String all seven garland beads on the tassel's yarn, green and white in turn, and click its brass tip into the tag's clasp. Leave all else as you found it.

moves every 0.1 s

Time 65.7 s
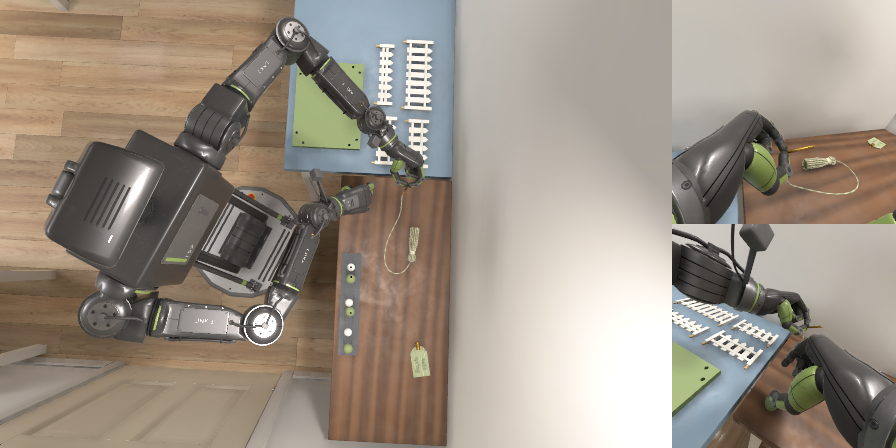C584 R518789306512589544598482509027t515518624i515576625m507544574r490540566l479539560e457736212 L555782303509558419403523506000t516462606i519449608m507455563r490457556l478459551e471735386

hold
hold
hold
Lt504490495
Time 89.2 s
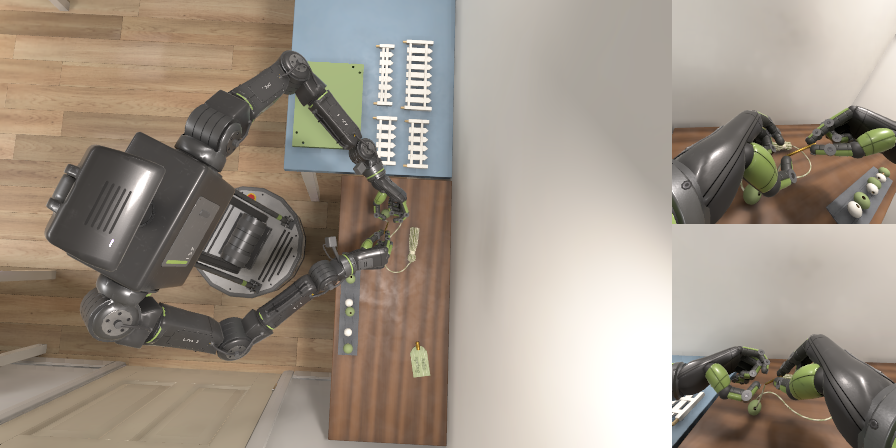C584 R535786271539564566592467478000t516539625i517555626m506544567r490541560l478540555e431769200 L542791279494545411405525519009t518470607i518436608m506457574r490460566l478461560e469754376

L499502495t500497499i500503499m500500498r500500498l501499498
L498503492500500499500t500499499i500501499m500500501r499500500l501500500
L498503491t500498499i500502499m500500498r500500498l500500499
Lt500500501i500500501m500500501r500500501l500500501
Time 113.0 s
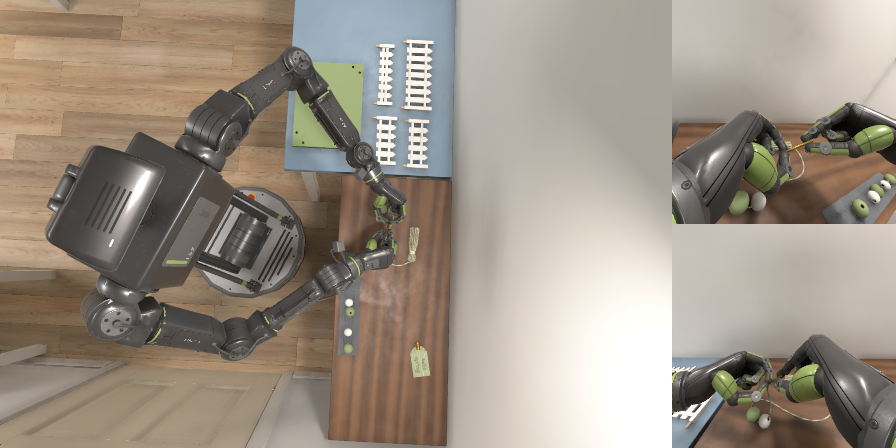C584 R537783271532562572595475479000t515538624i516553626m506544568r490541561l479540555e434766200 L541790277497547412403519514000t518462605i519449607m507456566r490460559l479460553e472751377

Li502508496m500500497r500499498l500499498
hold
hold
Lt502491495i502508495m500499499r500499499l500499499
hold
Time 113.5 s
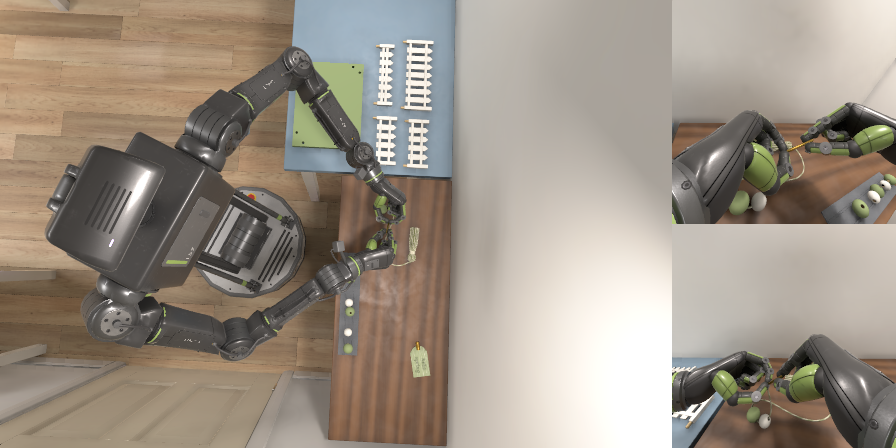C584 R537783271532562572595475480000t515538624i516553626m506544568r490541561l479540555e434766200 L542790277497547412403519514000t518462606i519450608m507456563r490459557l478458551e472751377

hold
Rt500503499i500497499 Lr499499499
Rt500499500i500499500
Rt500498500i500502500
Rt500496500i499504500
Rt500490500i498513499m500500502r500500501l500500501
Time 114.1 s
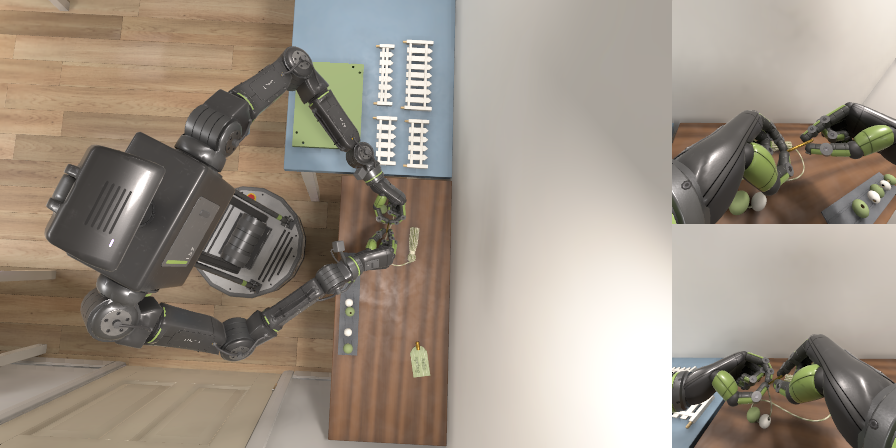C584 R537783271532562572595475480000t515536624i516555626m506544568r490541561l479540555e434766200 L541790277497547412403519514000t518462606i519450608m507456563r490458556l478458551e472751377

Rt500480500i498524500m500499503r500500502l500500502
Rt500485500i499518499m500500505r500499503l500500503
Rm500499503r500499503l500500502
Rm500500502r500500502l500500502
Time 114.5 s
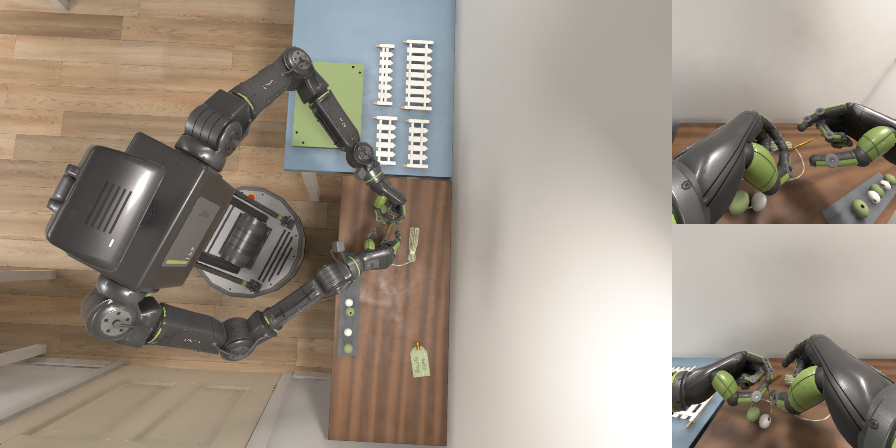C584 R537783271532562572595475480026t515519624i515575625m506543572r490540564l478540558e434766200 L542790277497547412403519514000t518462606i519450608m507456563r490458556l478458551e472751377

Rm500501502r500500502
hold
Ri500499500l501499501
R496496495499500500500r500500501 L502499506500500499500
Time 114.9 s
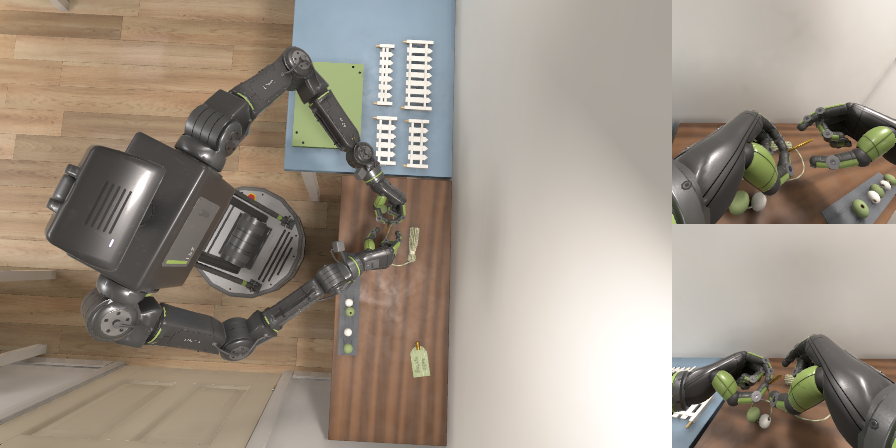C584 R537783271532562572595475480027t515518624i515576625m506544574r490540566l479539559e434766200 L542790277497547412403519514000t518462606i519450608m507456563r490458556l478458551e472751377

R492491487496500501500 L506500518501501498500
R489491482492500503500 L509498529503502497500
R488498484487500504500 L513493537504503496500
R488503486484500505500 L513490538504504496500
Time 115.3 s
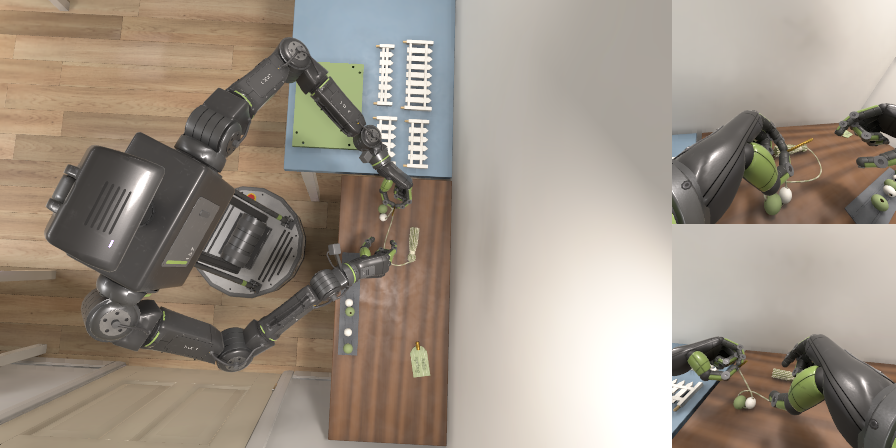C584 R532782264529574561596476483027t515518624i515575625m506544574r490540566l479539560e433764194 L547789291496551414404523518000t518462606i519450608m507456563r490458556l478458551e470747381

R488505487483501506500 L511490533503503496500
R488505487483501505500e507487491 L507493522502502497500
R488505487483500505500e508486492 L503496509
R488505486483500506500
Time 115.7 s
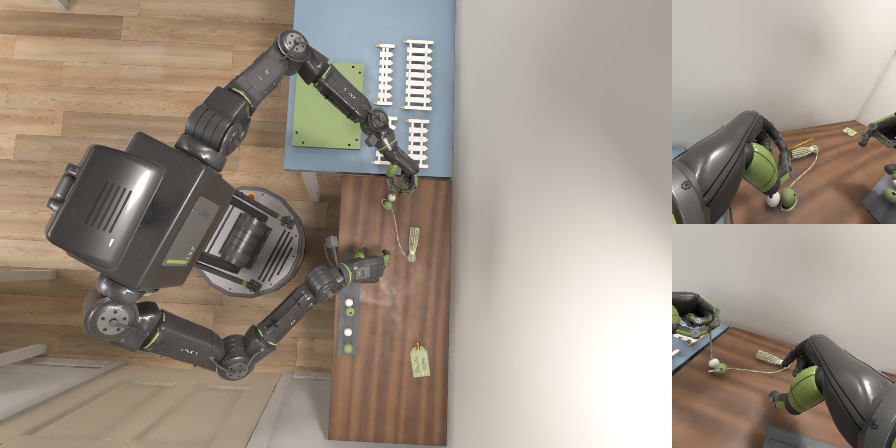C584 R527786257522589540597481488027t515518624i515575625m506544574r490540566l479539560e436759189 L550787299496553416406526521000t518462606i519450608m507456563r490458556l478458551e470742384

R488506487483500506500
R488506488483500505500
R488505488483500505500
R488506488483501506500
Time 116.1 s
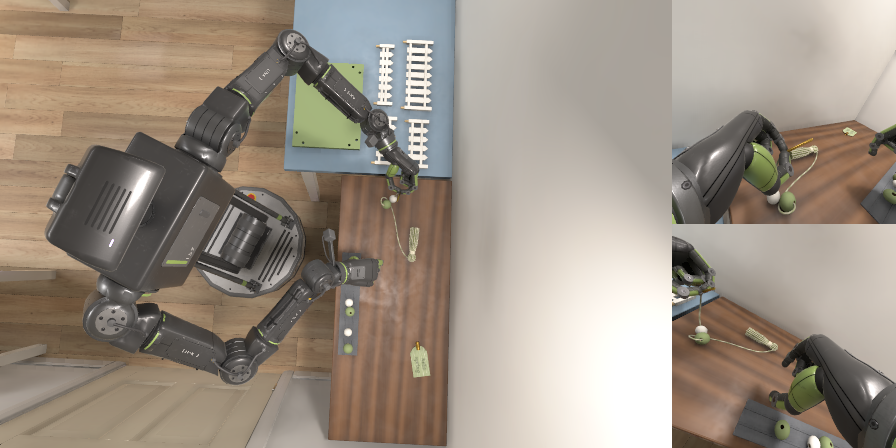C584 R522789251514598515599487492027t515518624i515575625m506544574r490540566l479539560e438755188 L550787299496553416406526521000t518462606i519450608m507456563r490458556l478458551e470742383

R488506488483501506500
R488507488483500506500
R488507487483500505500
R488508487483500505500e509490504
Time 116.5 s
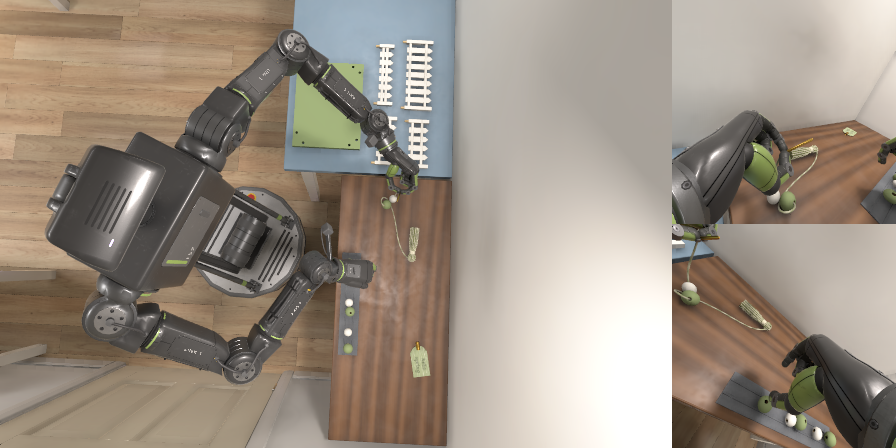C584 R517793244506599489600493494027t515518624i515575625m506544574r490540566l479539560e441752190 L550787299496553416406526521000t518462606i519450608m507456563r490458556l478458551e470742383

R488508488483500506500
R489512489484501505500
R491519490487501504500
R493523493492500503500
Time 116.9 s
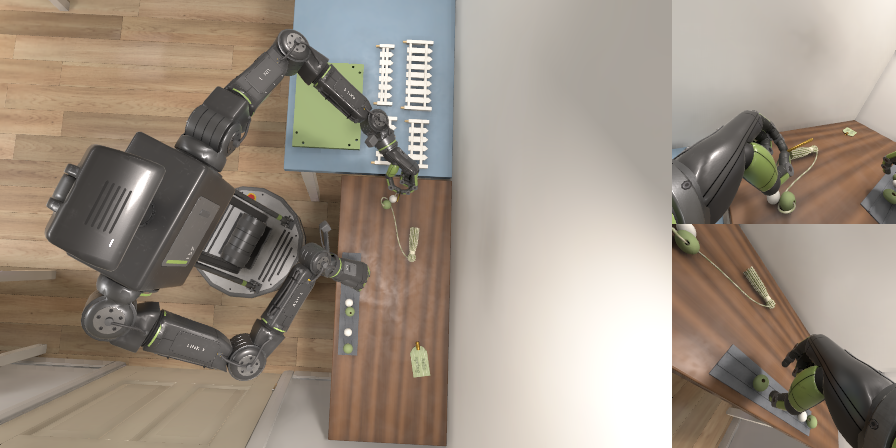C584 R513800239499595468600499494027t515518624i515575625m506544574r490540566l479539560e444750192 L550787299496553416406526521000t518462606i519450608m507456563r490458556l478458551e470742383

R496523497
R498517499499500500500
R499507500
hold
